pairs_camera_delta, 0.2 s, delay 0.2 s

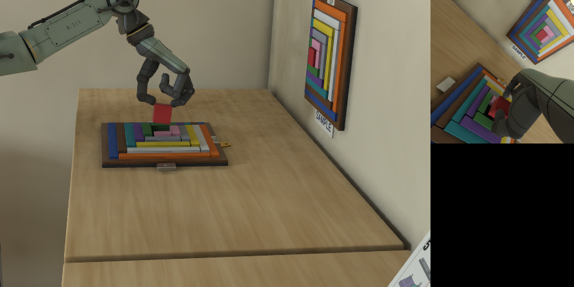R -120 -84 1613, -13 97 22, 98 10 18, 19, tips 22 29 129, 23 82 131, 8 54 77, -13 51 68. Base. Camera 542, 5 -94 -33

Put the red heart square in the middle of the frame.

position x=+0 y=+10 z=+4 rotation rx=+4.7 ry=-1.6 rz=+2.4 grip=-15 thumb thumb_x=+0 thumb_y=+7 thumb_z=-3 index index_x=+1 index_y=-7 index_z=-3 middle middle_x=+0 middle_y=+0 middle_z=+0 ring ring_x=+0 ring_y=+0 ring_z=+0 | base forward=+0 left=+0 turn_left=+0.0
